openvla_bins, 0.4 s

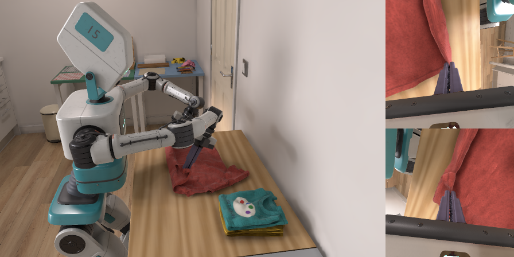R -26 169 1335, -45 88 16, 77 30 56, 3. L -117 75 1592, -53 79 30, -84 -44 -33, 3. Base. Camera 795, -2 -90 -43

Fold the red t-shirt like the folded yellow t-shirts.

137 134 133 127 118 126 0 131 130 129 127 126 132 0 128 128 128
